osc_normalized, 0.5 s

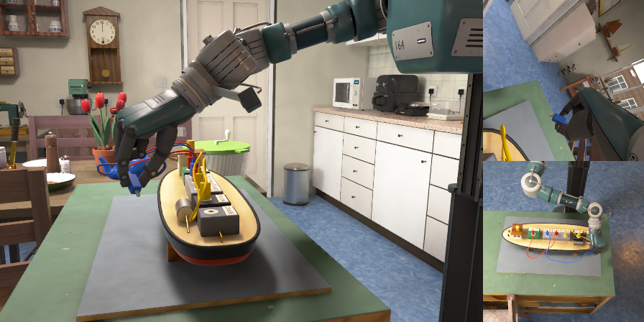R 589 146 999, 31 -18 -93, 82 55 17, 2, tips 16 34 125, 16 59 126, 6 45 63, -10 42 57, -22 41 51. Camera 496 734 1136, -11 -98 -19, -99 11 0

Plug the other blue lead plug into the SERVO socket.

[-0.271, -0.021, 0.288, -0.406, -0.357, 0.200, 1.00, 0.007, 0.076, -0.038, 0.013, -0.071, -0.039, 0.000, 0.000, 0.000, -0.005, 0.008, -0.002, 0.000, 0.000, 0.000]
